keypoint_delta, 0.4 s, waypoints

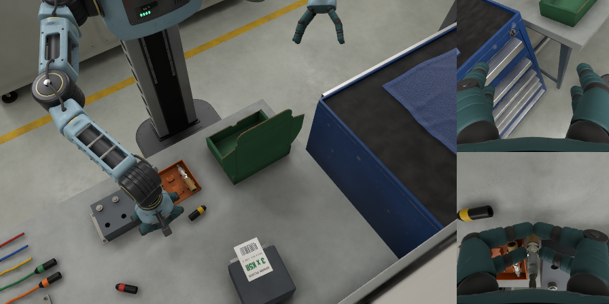R -212 899 337, 1 100 0, -86 1 -51, 0, tips 19 -6 109, 19 7 109, -19 14 109, -19 -15 109. L 236 795 866, -10 60 -79, -93 22 29, 112, tips 19 66 131, 19 -66 131, -19 -66 131, -19 66 131. Base. Camera 935, -4 86 51, 100 5 0

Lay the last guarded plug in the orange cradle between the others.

R499473509504501492504501492t500502499i500498499m500497499r500503499 L500500500
